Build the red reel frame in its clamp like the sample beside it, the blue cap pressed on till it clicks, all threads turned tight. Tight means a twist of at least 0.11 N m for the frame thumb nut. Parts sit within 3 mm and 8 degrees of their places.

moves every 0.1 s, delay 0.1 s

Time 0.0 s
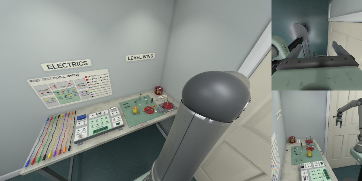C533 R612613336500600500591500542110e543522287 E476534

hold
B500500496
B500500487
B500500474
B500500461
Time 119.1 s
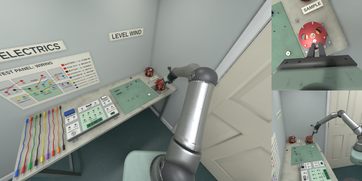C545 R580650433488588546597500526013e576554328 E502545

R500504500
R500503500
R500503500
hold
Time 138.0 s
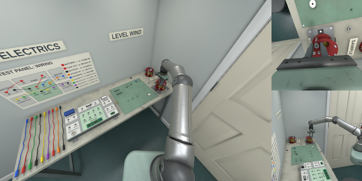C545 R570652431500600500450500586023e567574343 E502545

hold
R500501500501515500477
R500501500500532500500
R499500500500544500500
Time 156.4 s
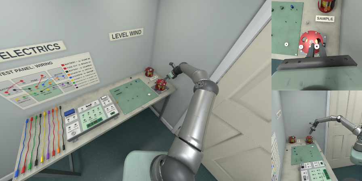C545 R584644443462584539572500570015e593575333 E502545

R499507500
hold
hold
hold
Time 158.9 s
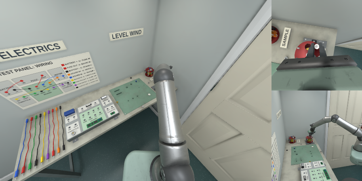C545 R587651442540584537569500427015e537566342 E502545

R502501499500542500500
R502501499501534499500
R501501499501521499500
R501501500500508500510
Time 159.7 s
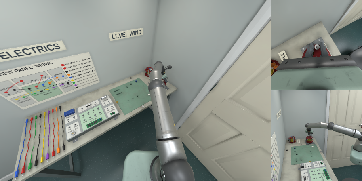C545 R587651442550586514528500404023e535579347 E502545

R499502501497450505500
R498501501496448505500
R499500501495448504500
R499500501495448503500
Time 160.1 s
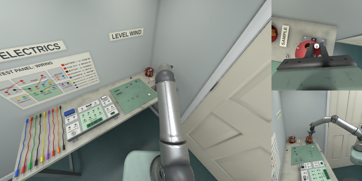C545 R586651442523590537586500449023e552563340 E502545

R498500501494447502500
R499500501494447500500
R500501500494448499500
R500501499494448498500
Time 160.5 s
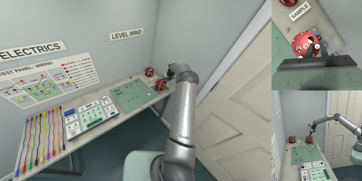C545 R585651443495593536599499516023e570566338 E502545

R501501498495452498500
R500501498496460498500
R500501499498472498500
R500502500499487499500
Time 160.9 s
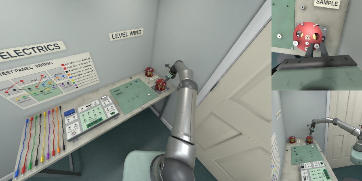C545 R585651442478596519565500576023e577584344 E502545

R500501500500505500477
R500500500500521500500
R501498501500534499500
R501499501500543500500
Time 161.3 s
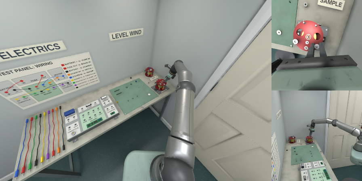C545 R585652442480596520572500570016e576580343 E502545

R501499500500549500500
R501499500500550500500
R501499500500550500500
R501499500499550501500
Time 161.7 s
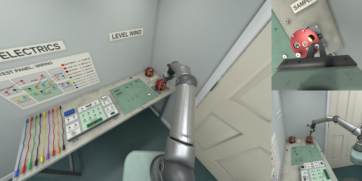C545 R586652442497596528599500513015e569571341 E502545

R501499500500550501500
R501499499500550500500
R501499499500550500500
R501499499500550500500
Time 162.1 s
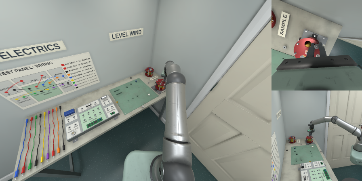C545 R586652442518596520575500434015e553574345 E502545

R501499499500546500500
R500499499501538500500
R500499499501526500500
R500499500500512500500
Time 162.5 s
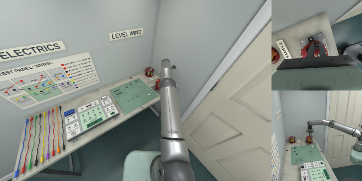C545 R587652441526596507526500403015e552586349 E502545

hold
hold
hold
hold
R500499500500486500510
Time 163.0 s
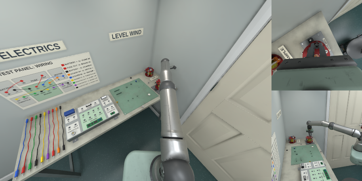C545 R587652442527596504515500401015e553591351 E502545

R500499501500471500508
R499499501500460500500
R499500501500454500500
R499500500500451500500
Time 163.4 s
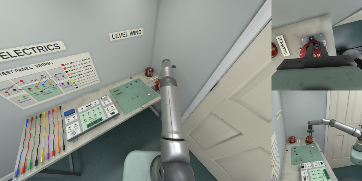C545 R586652442522596516558500419023e553575346 E502545

R499500500500450500500
R499500501500450500500
R499500500500450500500
R499500500500450500500
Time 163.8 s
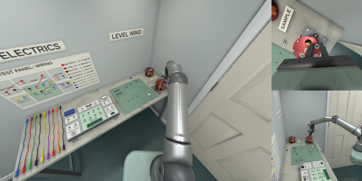C545 R586652442508596526596500472023e561570343 E502545

R499499500500450501500
R499500500500450501500
R499501499500451500500
R499501499500457500500
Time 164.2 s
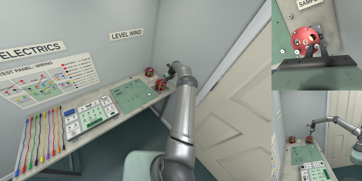C545 R585651442487596524589500546023e574576342 E502545

R500501500500466500500
R500501499500481500500
R499500500500496500477
R500499500500513500500
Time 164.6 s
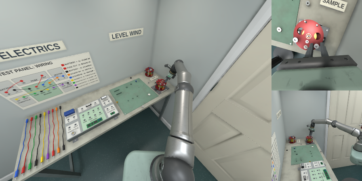C545 R585652442477596515556500583023e576590345 E502545

R500500501500527500500
R501499500500539500500
R501500501500547500500
R501500501500550499500
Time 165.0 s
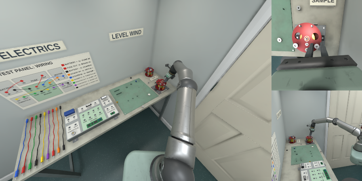C545 R585652442486596524587500549017e573575342 E502545

R501500501500550500500
R501500500500549500500
R501500500500550500500
R501500500500550500500
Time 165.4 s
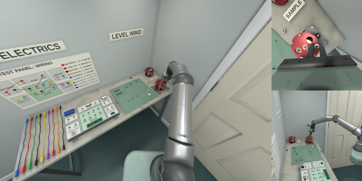C545 R586652442504596527599500485016e564569342 E502545

R501500500500550500500
R501500500500550500500
R501500500500548500500
R501500500500542500500
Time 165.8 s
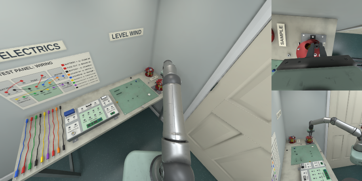C545 R586652442523596514553500415016e552580348 E502545

R500500500501534500500
R500500500501519500500
R500500500500504500510
R500500501500487500507
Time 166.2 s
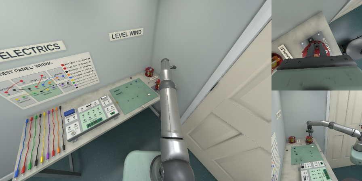C545 R586652442527596504516500401016e553590350 E502545

R500500501500473500500
R500499501500461500500
R499500501500453500500
R499500501500451500500
